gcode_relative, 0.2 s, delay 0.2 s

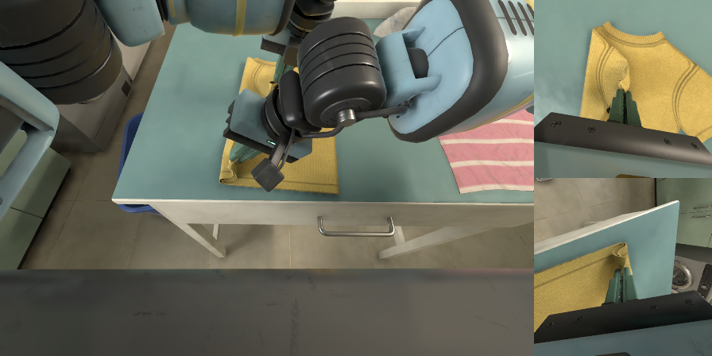R 431 48 832, 16 55 -82, 2 83 56, 3. L 621 -29 837, 20 22 -95, -6 -97 -24, 3. Base. Head 0 62. Camera 223 0 1137, 47 0 -88, 0 -100 0

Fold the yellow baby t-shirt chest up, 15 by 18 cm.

T1 G91 G1 X-0.2 Y-0.2 Z-0.3 A-1.9 B0.3 C-0.2 S0.0
T2 G91 G1 X0.0 Y-1.3 Z-3.2 A-1.7 B0.5 C-0.4 S0.0
